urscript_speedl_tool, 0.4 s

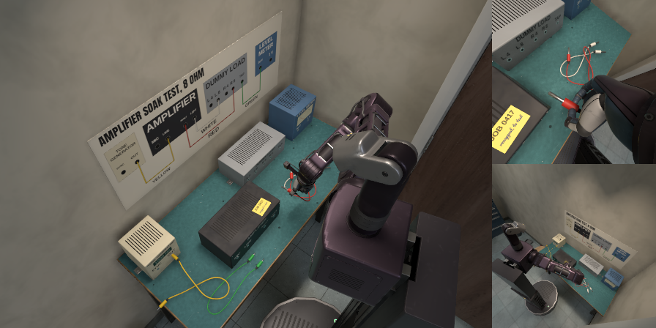R 158 1078 719, -45 86 -25, 48 47 74, 3, tips 14 28 90, 15 49 92, 5 38 53, -9 36 47, -18 35 43. Base. Camera 1234, -1 78 63, 100 2 0

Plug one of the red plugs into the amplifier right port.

speedl(in_tool([-0.035, -0.053, 0.019, 0.12, 0.02, 0.08]), a=5)
rq_move(255)
set_thumb([0.000, 0.000, 0.000])
set_index([0.000, 0.000, 0.000])
set_middle([0.000, 0.000, 0.000])
set_ring([0.000, 0.000, 0.000])
set_little([0.000, 0.000, 0.000])
set_base([0.000, 0.000, 0.000])
